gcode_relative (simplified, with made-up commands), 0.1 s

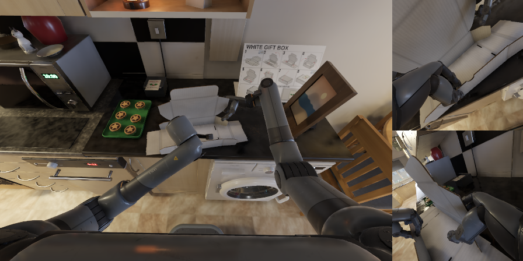R 603 -99 98, -51 67 -54, 80 60 -1, 52, tips 17 13 123, 27 82 124, 6 81 124, -13 40 67. L 463 37 49, -13 -2 -99, -99 -7 13, 0, tips 17 -37 123, 24 -51 123, 6 -49 122, -14 -43 56. Base. Head 1 52. Camera 122 1 590, 61 1 -79, 1 -100 0

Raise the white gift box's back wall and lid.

T1 G91 G1 X-6.5 Y-1.5 Z-3.3 A0.2 B-4.0 C0.6 S51.0
T2 G91 G1 X0.0 Y0.0 Z0.0 A0.0 B0.0 C0.0 S0.3
